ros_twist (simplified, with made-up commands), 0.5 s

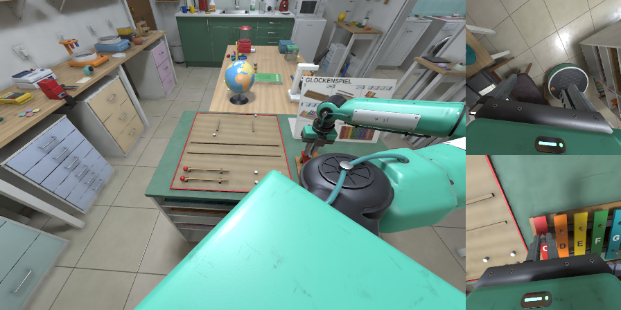R 191 -613 84, 0 0 -100, -80 -60 0, 13. L 442 446 319, 0 0 -100, 0 -100 0, 110. Base. Head -46 48. Camera 106 -57 580, 46 -48 -75, -72 -69 0

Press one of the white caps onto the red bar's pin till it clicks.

right_twist: {linear: {x: 0.001, y: -0.002, z: -0.016}, angular: {x: 0.00, y: 0.00, z: 0.00}}
right_gripper: {position: 0.000}
left_twist: {linear: {x: 0.000, y: 0.000, z: 0.000}, angular: {x: 0.00, y: 0.00, z: 0.00}}
left_gripper: {position: 0.110}
cmd_vel: {linear: {x: 0.000, y: 0.000}, angular: {z: 0.000}}
head: {pan: 0.00, tilt: 0.00}
